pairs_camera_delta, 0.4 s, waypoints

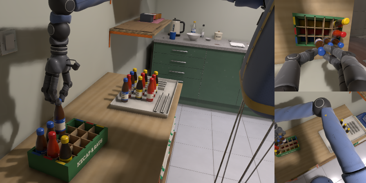R -307 27 960, -10 95 31, -37 25 -89, 13, tips 0 -17 175, 15 19 177, -15 19 177. Base. Camera 663, 7 -92 -39

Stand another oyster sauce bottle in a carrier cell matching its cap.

position x=-2 y=+34 z=+13 grip=-13 thumb thumb_x=+0 thumb_y=+25 thumb_z=-13 index index_x=+0 index_y=-20 index_z=-8 middle middle_x=+0 middle_y=-20 middle_z=-8 | base forward=+0 left=+0 turn_left=+0.0
